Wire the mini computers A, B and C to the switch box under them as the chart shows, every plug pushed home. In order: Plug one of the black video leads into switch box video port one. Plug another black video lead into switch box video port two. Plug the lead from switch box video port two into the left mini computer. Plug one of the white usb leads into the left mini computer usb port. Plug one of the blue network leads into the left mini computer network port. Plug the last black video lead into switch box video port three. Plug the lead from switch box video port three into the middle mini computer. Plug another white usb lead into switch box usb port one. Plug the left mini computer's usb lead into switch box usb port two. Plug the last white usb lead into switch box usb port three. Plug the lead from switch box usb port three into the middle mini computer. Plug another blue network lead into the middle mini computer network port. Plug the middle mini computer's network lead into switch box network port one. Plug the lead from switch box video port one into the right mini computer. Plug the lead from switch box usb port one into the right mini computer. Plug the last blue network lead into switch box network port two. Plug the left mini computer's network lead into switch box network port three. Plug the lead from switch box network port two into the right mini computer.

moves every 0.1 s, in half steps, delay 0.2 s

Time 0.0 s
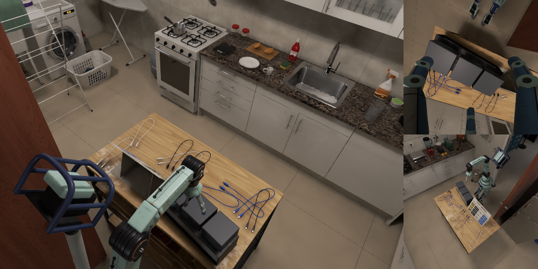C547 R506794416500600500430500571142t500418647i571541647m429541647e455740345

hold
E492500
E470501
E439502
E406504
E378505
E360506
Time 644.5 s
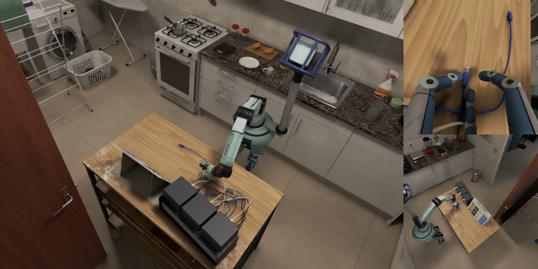C547 R530890524461577550576497564036t500474647i523513647m478513647e584791557

R500518500t500499501i501500501m499500501
R500512500i502501501m498501501
Rt500497501m494503503
Rm491504504
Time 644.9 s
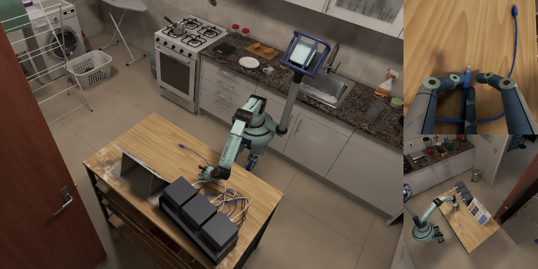C547 R530895525461577550577497564022t500479645i516509645m486509644e582794556

Rm490504504
Rt500505500i496498500m497500503
R501508502t500505500m498499503
R500510503t500505500i496498500m499499502
R498512501t500501500i496498500m495501502
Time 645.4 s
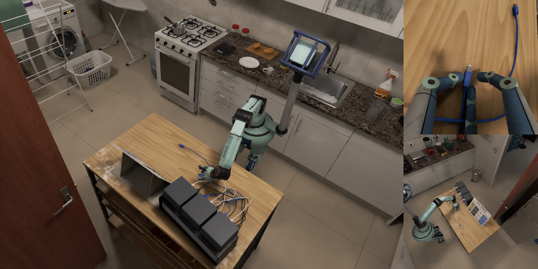C547 R530895525461577550577497564025t500477647i519511646m486509644e582794556

R497512503i496498500
R497512503t500499500i496498500
R497512503i496498500
R497512503i496498500
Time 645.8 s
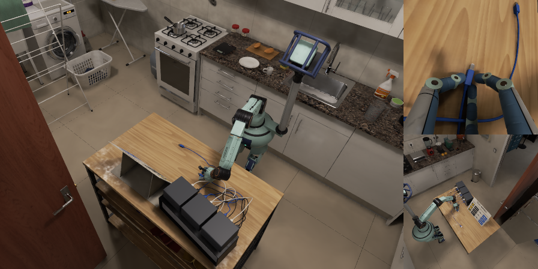C547 R530896524461577550577497564016t500480647i514508646m492508643e582795556

Ri496497500
Rt500501500i499499500m492501504
Rt500510496i489493493m503495499
Rt500519491i478487484m513489491
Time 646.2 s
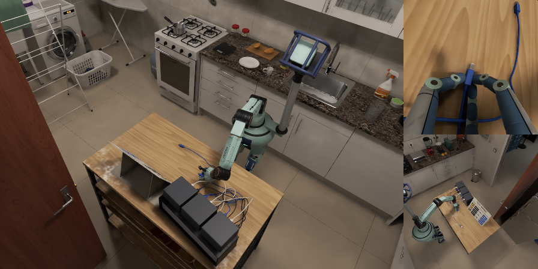C547 R530897524462578550577497564013t500480647i510506647m492508643e582795556

Rt500525486i472483476m520484484
Ri475484478
Ri476484479
R500502503m517486486
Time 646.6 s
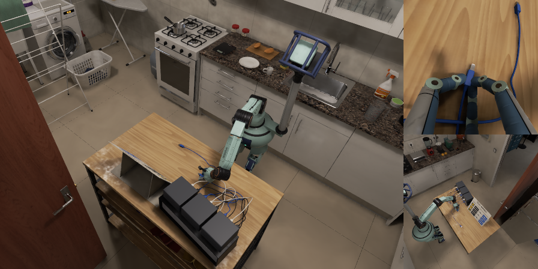C547 R530897524461577550577497564006t500483646i505505645m495507642e582795556

R500492503
R500470503
R500454503t500518491i482487486m511490491
R501468502t500516492i484488487m510491493
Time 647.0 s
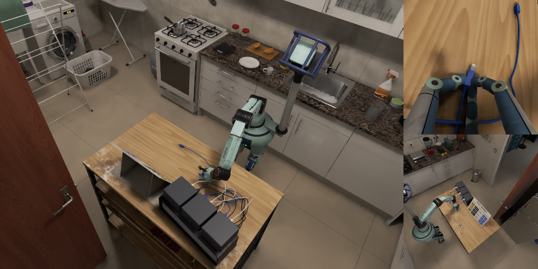C547 R530896525461577550577497564006t500483646i505505645m495506642e582795556

R500490500
Rt500517492
hold
hold
